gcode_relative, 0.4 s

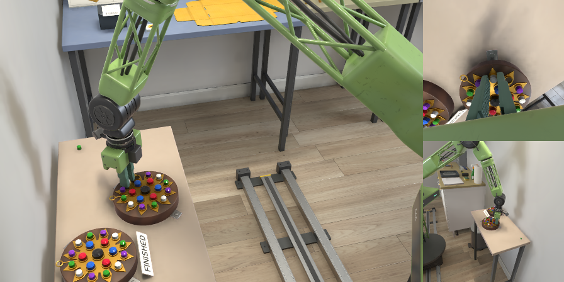R 855 -28 34, 0 0 -100, -2 -100 0, 16. Camera 370 680 839, 27 -73 -63, -94 -34 0

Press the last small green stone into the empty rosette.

G91 G1 X11.7 Y-5.3 Z22.5 A-0.1 B0.0 C-0.8 S24.3
